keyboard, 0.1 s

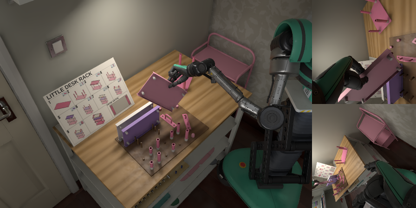R 773 897 1157, -86 13 -50, -26 72 64, 96, tips 15 -12 123, 21 106 124, 4 106 125, -13 107 122, -28 104 102. L 60 874 923, -69 68 -25, 18 -17 -97, 0, tips 15 -40 123, 18 -54 125, 5 -51 124, -10 -43 55, -22 -42 51. Base. Camera 1152, -1 74 68, 100 1 0

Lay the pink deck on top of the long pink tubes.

L> d10 f4 w18 k3 e3 j2 thumb -1 0 0 index 1 -1 1
